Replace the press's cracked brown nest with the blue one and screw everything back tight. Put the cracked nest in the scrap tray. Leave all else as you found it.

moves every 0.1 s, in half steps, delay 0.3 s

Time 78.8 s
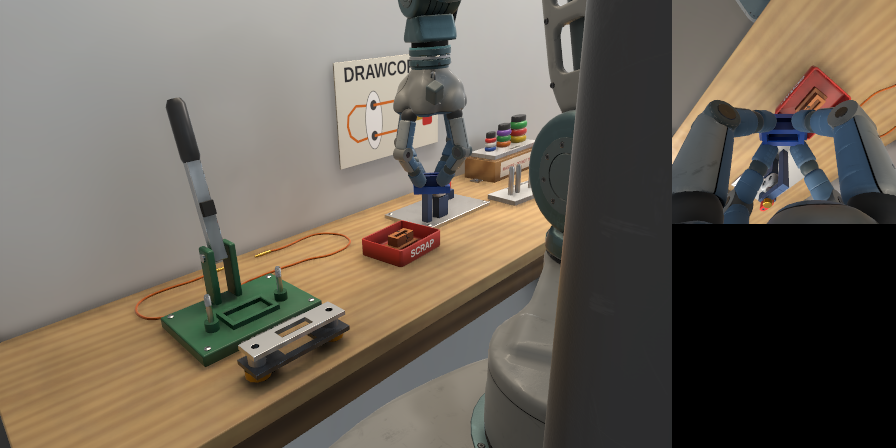C521 R530552435500600500432500574028t500476656i525500656m500523656r477500656e556466371

R402500424497464500500
R400500427499464502500
R398500429499464502500
R398500429499466502500
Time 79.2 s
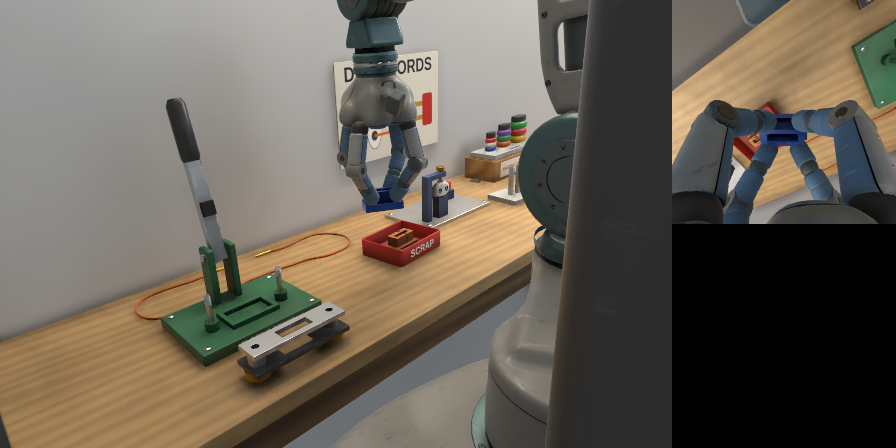C521 R509552419501600500415500553028t500476656i525500656m500523656r477500656e553465367

R397500430499466502500
R398500433499464502500
R397500435500464500500
R410512444500470500500
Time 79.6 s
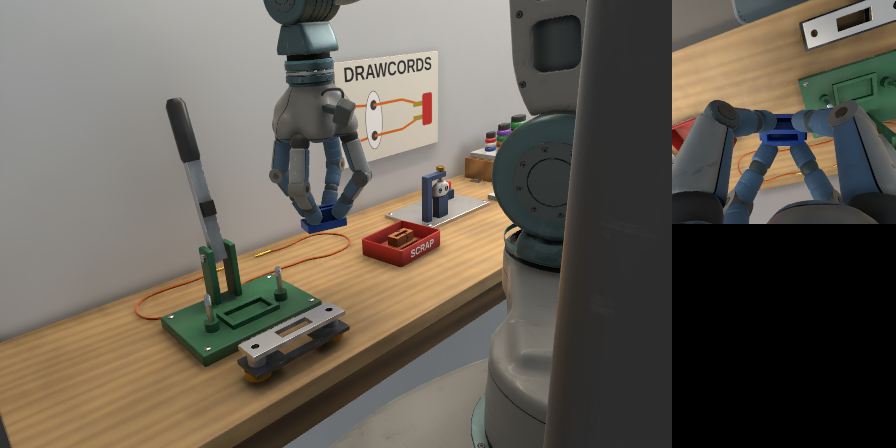C521 R487552404500600501405500530028t500476656i525500656m500523656r477500656e545465366

R432532461499478502500
R461554479499486502500
R486576492i484499492r515499493
R497576498
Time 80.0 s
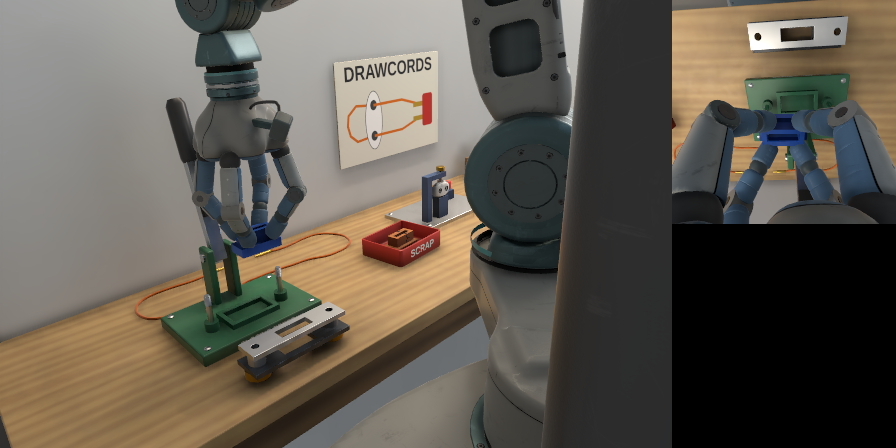C521 R469555393500600500400500509028t500476656i525500656m500523656r477500656e532466368

R502556501
R503532502
R502514501
R502504501
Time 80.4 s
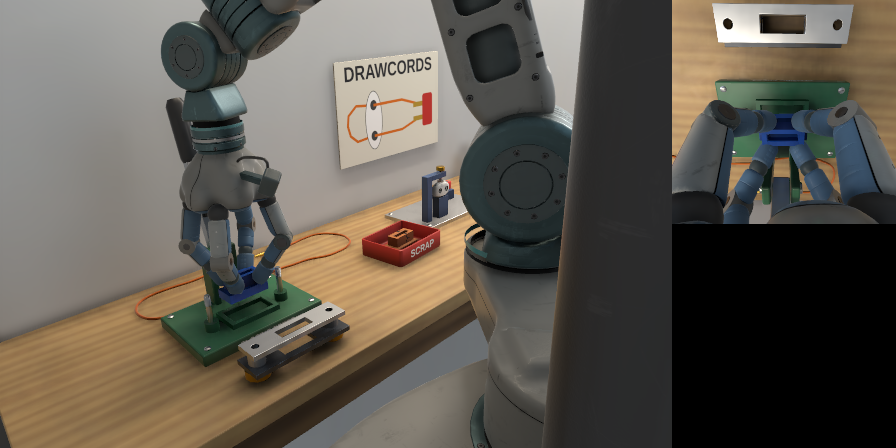C521 R466569391500600500400500506028t500476656i524500656m500523656r477500656e525468370

hold
hold
hold
R500500500i485499493m501484493r515499493
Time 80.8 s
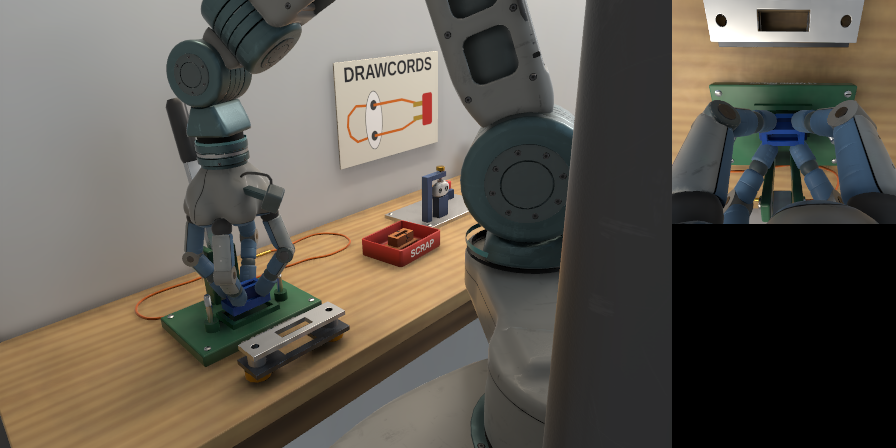C521 R467571392500600500400500506028t500476656i524500656m500523656r477500656e524468371

R500502500500502500500
R500504500i485499493m501484493r515499493
R500506500i485499493m501484493r515499493
R500508500i484499493r515499493
R500510500i484499493r515499493
R500510500i485499493r515499493
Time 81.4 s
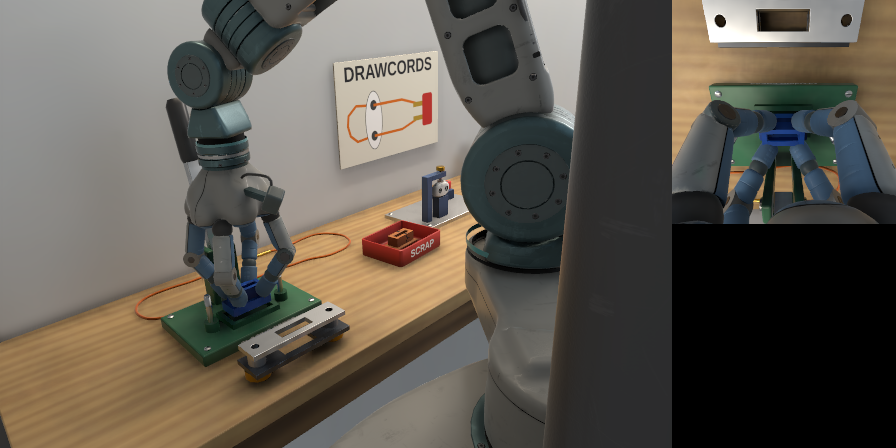C521 R467572392500600500400500507028t500476656i524500656m500523657r477500656e524468371

R500510500i484499493r515499493
R500510500i484499493r515499493
R500510500i484499493r515499493
R500508500i484499493r515499493
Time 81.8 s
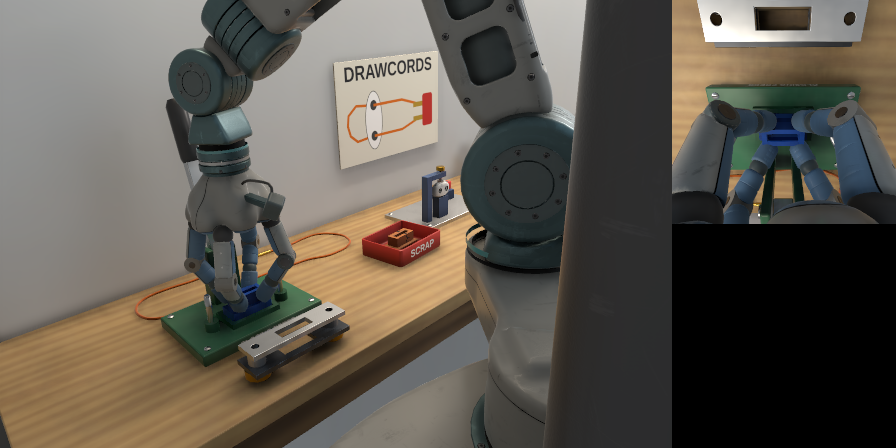C521 R467574392500600500400500507028t500476656i524500656m500523657r477500656e523469371

R500500500i484499493r515499493
Ri484498492m501484492r515498493
Ri484498492m501484492r515498493
Ri484498492m501484492r515498493
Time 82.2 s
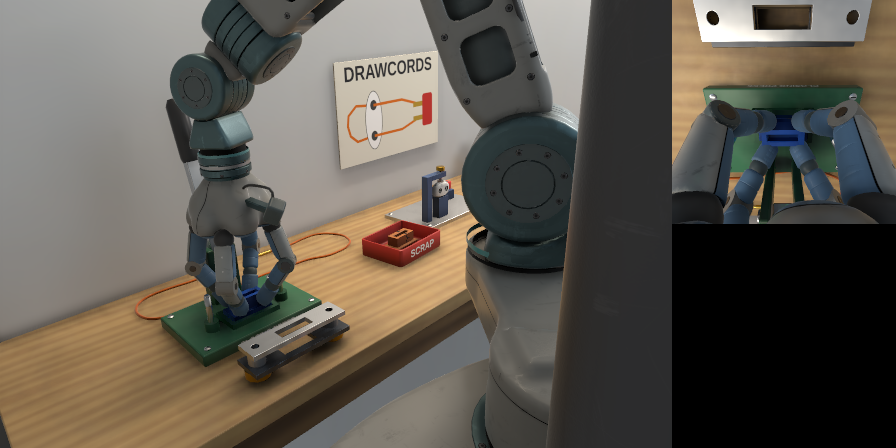C521 R467575392500600500400500507028t500476656i524500656m500523657r477500656e523469371

Ri484498493m501484493r515498493
Ri484498493m501484493r515498493
Rt500507497i487499494m501487494r512499494
R500502500t500503499i495499498m500495498r505499498
Rt500499500i501500500m500501500r499500500
Rt500497500i503500500m500503500r497500500
R500500500t500495500i504500500m500505500r495500500
R500490500t500483500i517500500m500519500r482500500
R500474500t500473500i529500500m500530499r472500500
R501462498t500480501i521500501m500522500r478500501
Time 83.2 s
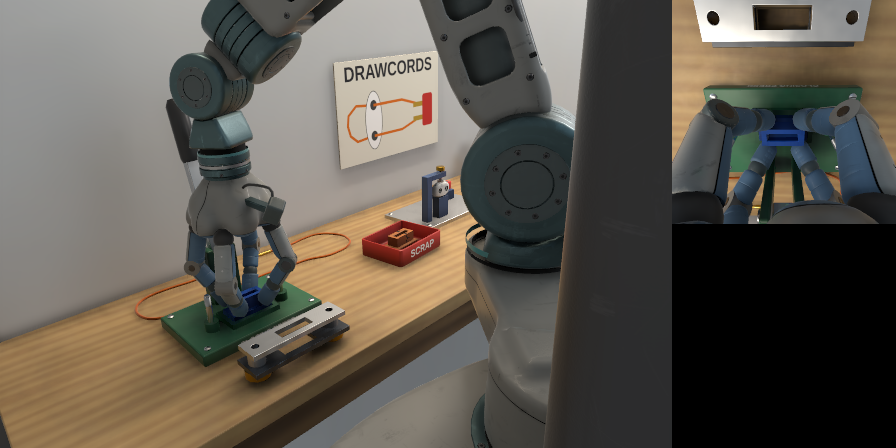C521 R467575392500600500400500507035t500472656i528500656m500526657r474500657e523469371

R505460496t500491501r488500500
R520472480i502500500m500502500
R536488457
R557498435
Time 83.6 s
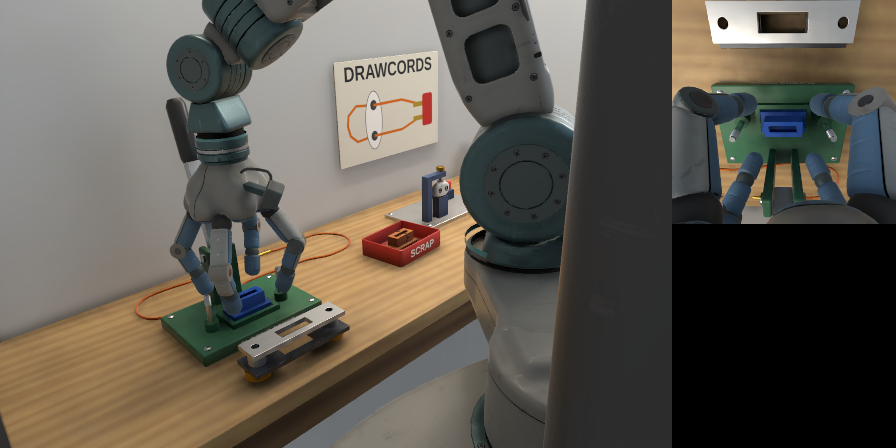C521 R467568391500600500400500507084t500448657i551500657m500551657r449500657e526468370

R568500423
R562504431
R546510447
R525518469
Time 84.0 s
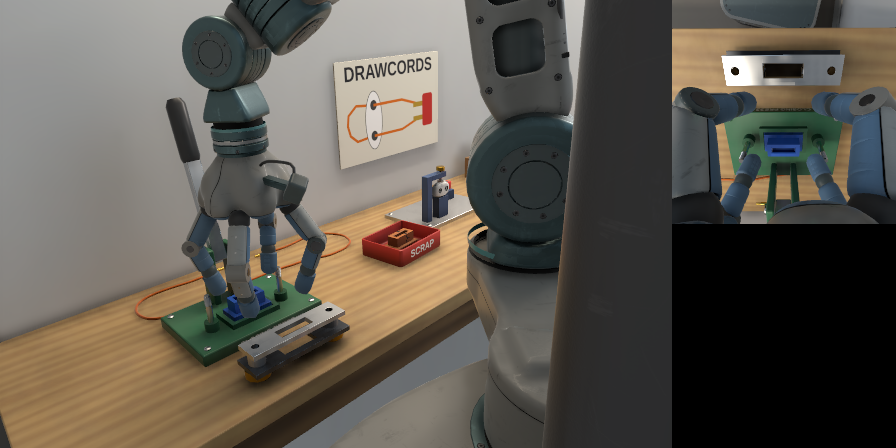C521 R478566379500600501400500507084t500449658i551500657m500551657r448500657e539465365

R509524487
R501520498
hold
R500502500
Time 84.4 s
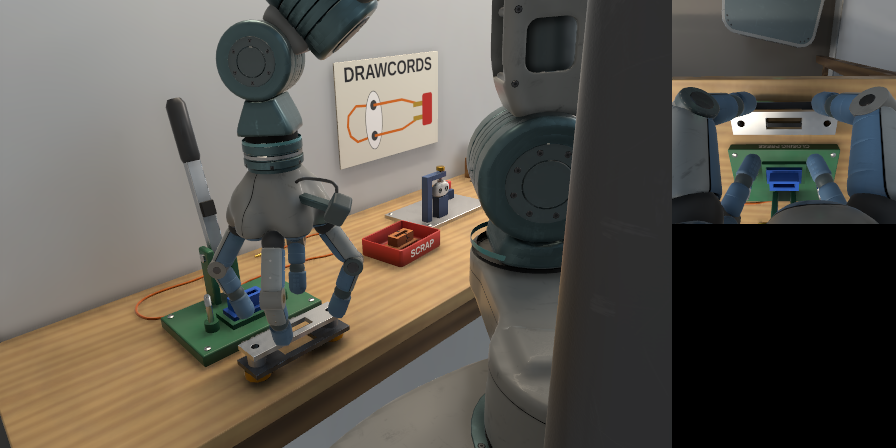C521 R484570372500600501400500507084t500449658i551500657m500551657r448500657e544465363

hold
hold
R500516500t500505500i495500500m500495500r505500500
R500534500
R500542500t500505499
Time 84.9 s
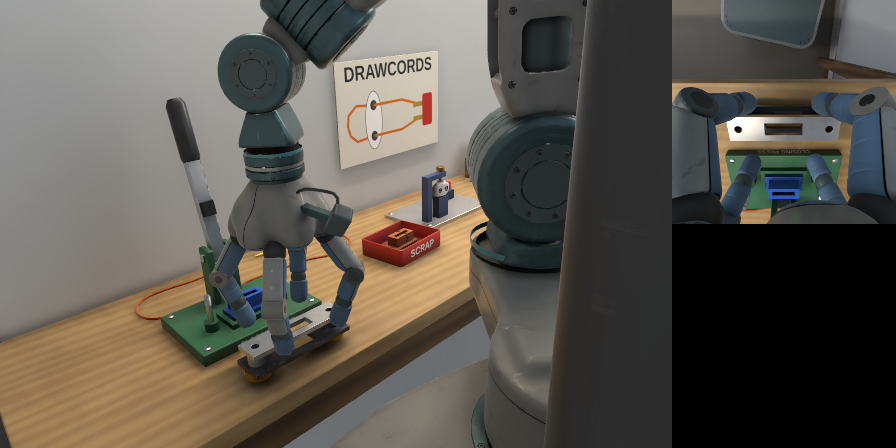C521 R484571372500600500400500507084t500449658i551500657m500551657r448500657e543465364

R500536500t500505500i495500500m500496500r505500500
R502522501t500505500i495500500m500496500r505500500
R500508500t500504500m500496500
Rt500505500i496500500m500496500r504500500
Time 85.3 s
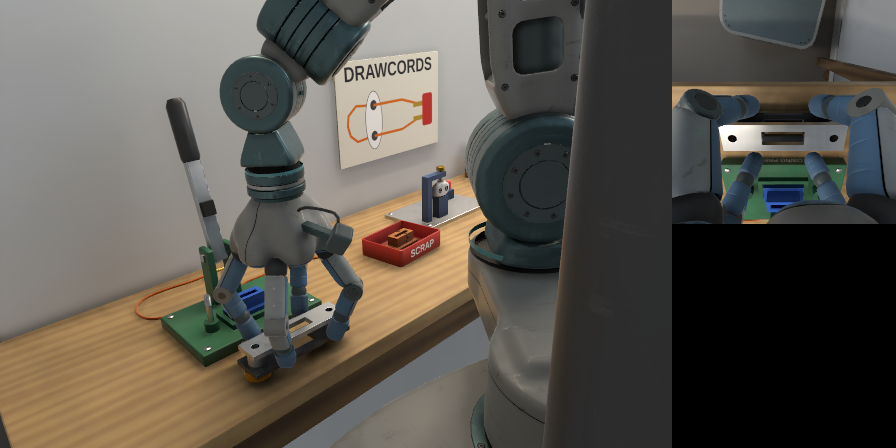C521 R484578372500600500400500507074t500454657i547500657m500547657r453500657e537465364

Rt500505500i496500500m500496500r504500500
Rt500501500i496500500m500496500r504500500
Rt500498500i496500500m500496500r499500500
Rt500501500i501500500m500501500r501500500
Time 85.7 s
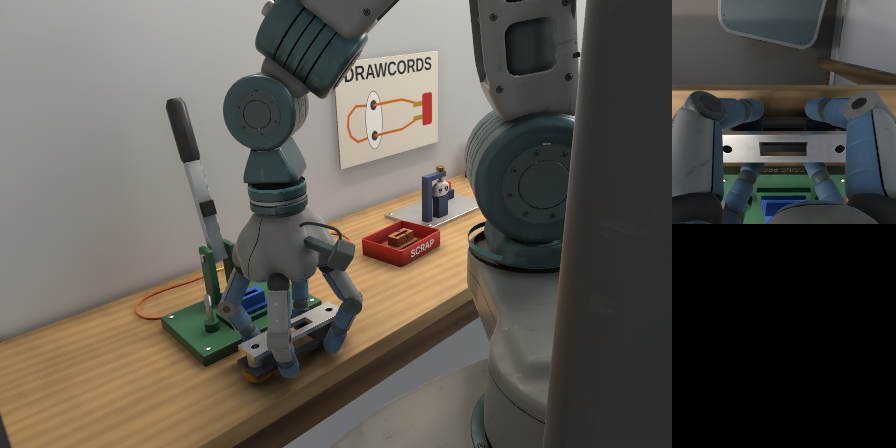C521 R484580372500600500400500507064t500460657i542500657m500542657r458500657e537465364

Rt500507498i494500498m500494498r507500498
Rt500511497i486500496m500486496r515500496
Rt500513496i481500494m500480494r520500494
Rm500482494
hold
Rr517500494
